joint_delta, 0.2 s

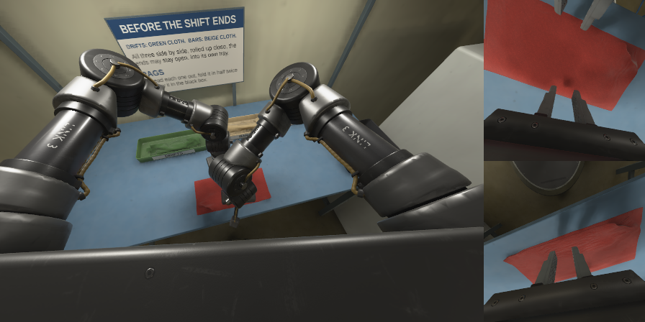R joints 88 -14 -123 119 -68 -28 39, 336 3 53, 22 4 -97, -5 100 3, 30. L joints 92 2 -125 97 -54 2 21, 449 53 51, -6 -1 -100, -31 95 1, 31. Torso joints 837. Base. Head -3 57. Camera 120 -3 669, 54 -3 -84, -5 -100 0

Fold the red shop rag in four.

R494483501472500500422500 L496478490467510516421500 B500500500
